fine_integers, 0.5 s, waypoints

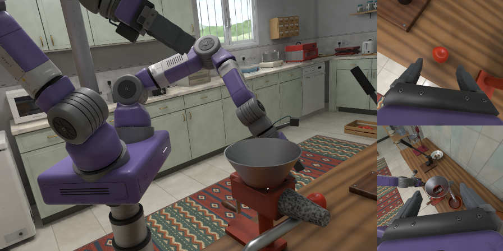R 342 -265 513, 75 20 -63, 29 -96 3, 94. L 573 -10 111, 51 -23 -83, -41 -91 -1, 83. Camera 447 -776 504, -21 94 -27, 97 18 -13
34198,-26508,51266,-27229,-4167,-12988,9400,57345,-1014,11066,28323,-6171,8654,8300

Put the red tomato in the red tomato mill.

34185,-26547,51260,-27218,-4168,-12989,9400,58867,-2174,8090,28921,-4898,8365,8300
